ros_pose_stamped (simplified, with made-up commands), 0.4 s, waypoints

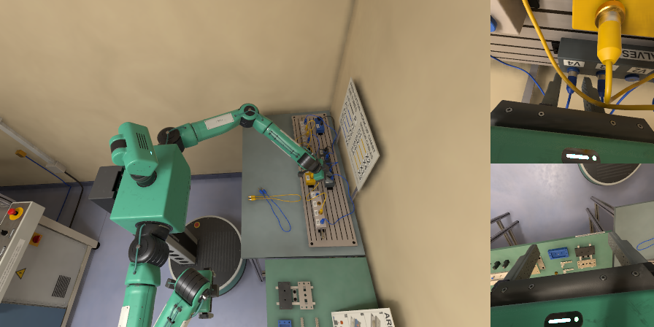R 299 -387 372, 0 0 -100, 0 100 0, 110. L 841 195 81, 65 -8 -75, 13 99 0, 32. Base. Camera 527 -484 1298, -10 55 -83, 99 0 -12
right_pose: {position: {x: 0.2986, y: -0.3867, z: 0.3724}, orientation: {x: 0.000, y: 1.000, z: 0.002, w: 0.001}}
right_gripper: {position: 0.1100}
left_pose: {position: {x: 0.8414, y: 0.1945, z: 0.0806}, orientation: {x: 0.060, y: 0.934, z: -0.021, w: 0.350}}
left_gripper: {position: 0.0323}
base: {forward: 0.0000, left: 0.0000, turn_left: 0.000}

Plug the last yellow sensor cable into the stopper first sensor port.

right_pose: {position: {x: 0.2986, y: -0.3866, z: 0.3723}, orientation: {x: 0.000, y: 1.000, z: 0.002, w: 0.000}}
left_pose: {position: {x: 0.8096, y: 0.1980, z: 0.1169}, orientation: {x: 0.060, y: 0.941, z: -0.019, w: 0.333}}
base: {forward: 0.0000, left: -0.0001, turn_left: 0.000}
